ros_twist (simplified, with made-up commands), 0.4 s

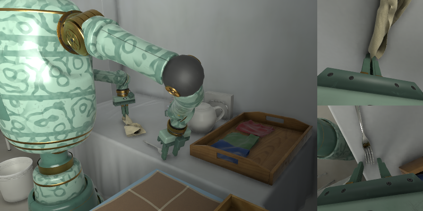R 301 -310 19, 8 35 -94, 97 -24 -1, 40. L 462 146 17, -2 -5 -100, -92 40 -1, 4. Base. Camera -332 -884 495, 68 66 -31, 69 -72 -5

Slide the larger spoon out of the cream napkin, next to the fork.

right_twist: {linear: {x: 0.004, y: 0.000, z: 0.073}, angular: {x: -0.06, y: 0.01, z: 0.00}}
right_gripper: {position: 0.050}
left_twist: {linear: {x: 0.000, y: 0.000, z: 0.000}, angular: {x: 0.00, y: 0.00, z: 0.00}}
left_gripper: {position: 0.004}
cmd_vel: {linear: {x: 0.000, y: 0.000}, angular: {z: 0.000}}
